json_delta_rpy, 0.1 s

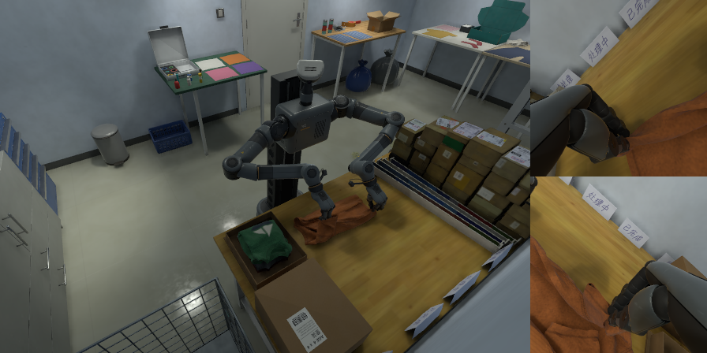R 509 -209 121, 5 0 -100, 100 5 5, 0, tips 16 40 124, 24 50 125, 6 51 126, -13 47 121. L 574 62 64, 2 12 -99, -100 -9 -3, 0, tips 16 -37 124, 24 -51 125, 6 -50 124, -13 -48 121. Base. Camera 1048 -860 1103, -63 38 -68, 52 85 0

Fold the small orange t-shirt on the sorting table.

{"right": {"position": {"x": -10.4, "y": 0.8, "z": -7.5}, "rotation": {"roll": -0.2, "pitch": -0.4, "yaw": -0.9}}, "left": {"position": {"x": -3.4, "y": 0.0, "z": -3.1}, "rotation": {"roll": 0.2, "pitch": -0.4, "yaw": 0.2}}}
